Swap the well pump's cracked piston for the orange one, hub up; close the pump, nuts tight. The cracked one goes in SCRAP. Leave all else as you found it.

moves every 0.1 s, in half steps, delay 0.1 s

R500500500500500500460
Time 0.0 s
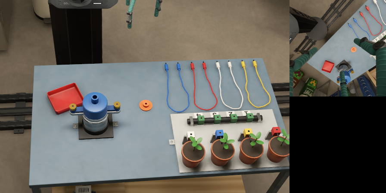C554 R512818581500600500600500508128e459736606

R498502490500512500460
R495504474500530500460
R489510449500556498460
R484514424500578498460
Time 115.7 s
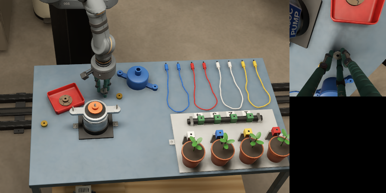C554 R480900549500600500403500524028e464772566

R502500500500500500491
hold
R500500500
hold
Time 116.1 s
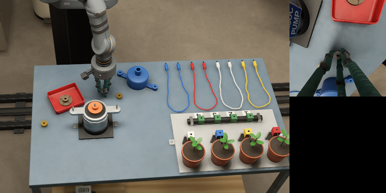C554 R481900549500600500403500524027e465772566

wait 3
R500492500
R500484500
R500472500
R500464500
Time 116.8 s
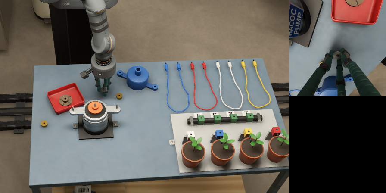C554 R481897549500600500403500524027e464770567

R499448494
R498432486
R497418470500502502500
R494410456
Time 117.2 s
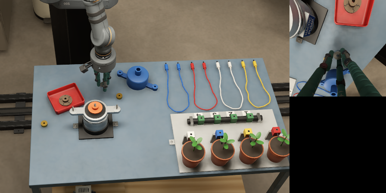C554 R480885547500600500403501524027e460762570

R493410440
R491418430500502500500
R490424421
R489430415500502500500
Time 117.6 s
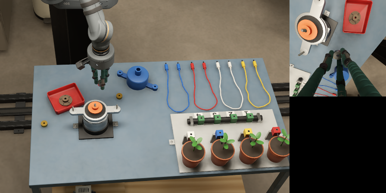C554 R479866534500600500403500526027e453755571

R488440409
R487452407498502500500
R489474417498502502500
R492496432498502502500
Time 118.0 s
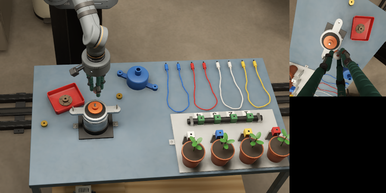C554 R476854515500600500404500527027e452756565

R496514456498502500500
R498522478
R499516492
hold
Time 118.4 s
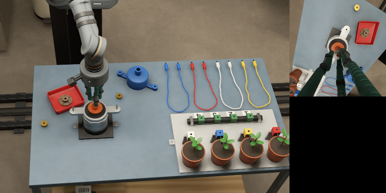C554 R475857507500600500404500528027e453762558

hold
hold
R500512500
R500522500
R500524500
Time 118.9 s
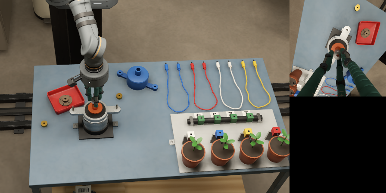C554 R475858507500600500404500528027e453762557

R500518500
R500510500
hold
hold
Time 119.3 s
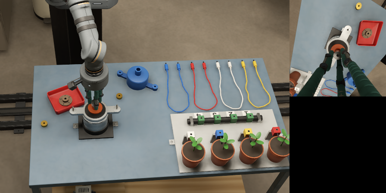C554 R475862507500600500404500528027e454764556

R500506500
R500510500500502500500
R500508500500508500500
R500502500500522500500
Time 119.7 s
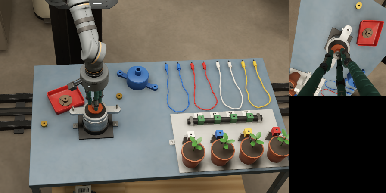C554 R475863507500600500404500529027e454765556

R500500500500560500500
R500500500500596500500
R500502500500614498500
R500502500500616498500
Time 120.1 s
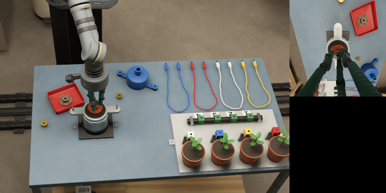C554 R475863507500600500432500573027e454764556

R500502500500616500500e498504498
R500502500500616500500
R500502500500618498500
R500502500500618498500
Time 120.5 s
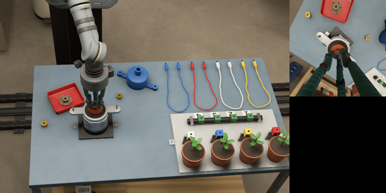C554 R475863507499600500511500599027e454764556

R500502500500618498500
R500502500500618498500
R500502500500616498500
R502502500500616498500
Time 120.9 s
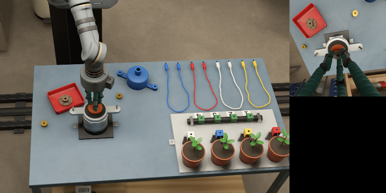C554 R475863507499600500577501564027e455764555

R502502500500616498500
R502502500500618498500
R502502500500618498500
R502502500498616498500
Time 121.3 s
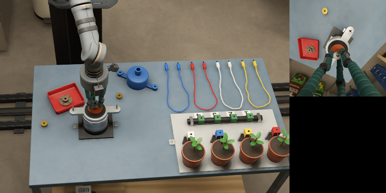C554 R475863507499600501596501471027e456763555

R502502500498616498500
R502502500500616498500
R502502500500616498500
R502502500500618500500
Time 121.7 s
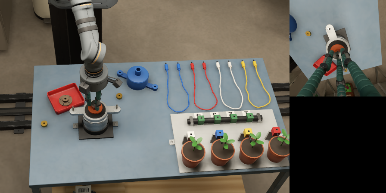C554 R475864507500600500540500408027e457762555

R502502500500618500500e500500500
R502502498500618498500
R502502498500616498500
R502502498500618500500
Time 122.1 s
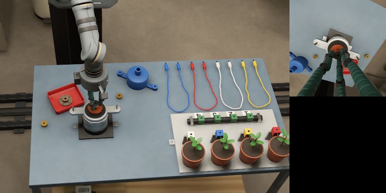C554 R475864507500600500455500411027e457761555

R502502498500616500500
R502502498500608498500
R500502498500568498500
R500500498500526500500
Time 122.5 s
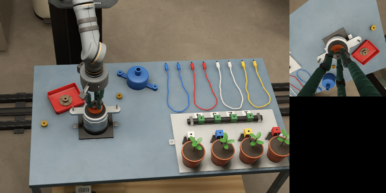C554 R475864507500600500404500471027e459760555

hold
hold
R500502498500498500513
hold
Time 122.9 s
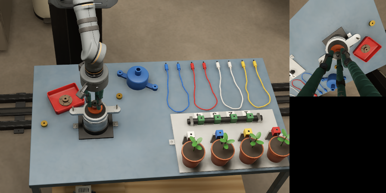C554 R475864507500600500403500476027e459760555

hold
R500500500
R500500502500494500500
R500500502500454500500
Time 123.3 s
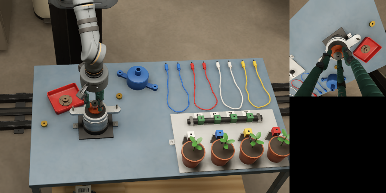C554 R475864507500600500403500474040e459760555

R500500500500412500500
R500500498500394500500
R500500500500390500500
R500498500500390500500
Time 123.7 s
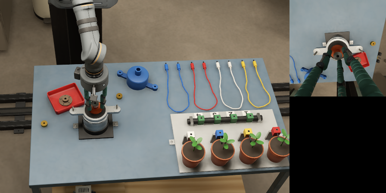C554 R475864507500600500437500422040e459761555

R500498500500390500500
R500500500500388500500
R500500500500388500500
R500500500500388500500
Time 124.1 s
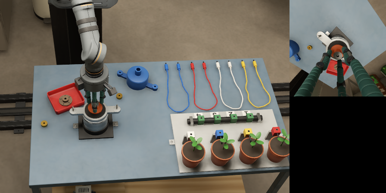C554 R475864507500600500515500401040e458761555

R500500500500388500500
R500500500500388500500
R500500500500388500500
R500500500500390500500
